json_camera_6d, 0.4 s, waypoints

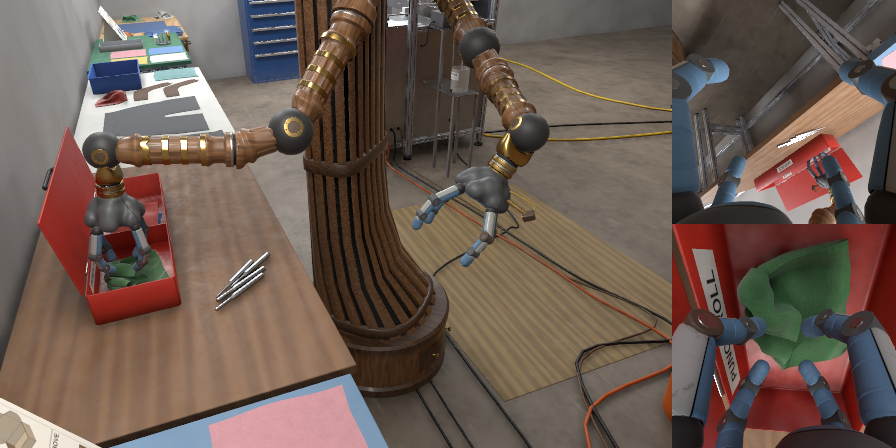R -519 87 1220, -4 88 48, 91 24 -35, 61, tips 0 -40 179, 40 0 179, 0 40 179, -40 0 179. L 252 30 1131, -54 79 29, 29 50 -82, 160, tips 0 89 179, 90 0 179, 0 -90 179, -90 0 179. Base. Camera 1599, -3 -86 -51
{"right": {"position": [-0.519, 0.087, 1.220], "rotation": [0.418, -0.422, 0.805, 0.908, 0.237, -0.347], "gripper": 0.061, "thumb": [0.000, -0.040, 0.179], "index": [0.040, 0.000, 0.179], "middle": [0.000, 0.040, 0.179], "ring": [-0.040, 0.000, 0.179]}, "left": {"position": [0.252, 0.030, 1.131], "rotation": [0.790, 0.360, 0.496, 0.286, 0.499, -0.818], "gripper": 0.160, "thumb": [0.000, 0.089, 0.179], "index": [0.090, 0.000, 0.179], "middle": [0.000, -0.090, 0.179], "ring": [-0.090, 0.000, 0.179]}, "base": [0.000, 0.000, 0.000]}

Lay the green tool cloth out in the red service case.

{"right": {"position": [-0.518, 0.127, 1.239], "rotation": [0.423, -0.419, 0.803, 0.905, 0.240, -0.351], "gripper": 0.065, "thumb": [0.000, -0.043, 0.179], "index": [0.042, 0.000, 0.179], "middle": [0.000, 0.043, 0.179], "ring": [-0.042, 0.000, 0.179]}, "left": {"position": [0.252, 0.030, 1.131], "rotation": [0.790, 0.361, 0.495, 0.285, 0.498, -0.819], "gripper": 0.159, "thumb": [0.000, 0.090, 0.179], "index": [0.090, 0.000, 0.178], "middle": [0.000, -0.089, 0.178], "ring": [-0.090, 0.000, 0.178]}, "base": [0.000, 0.000, 0.000]}
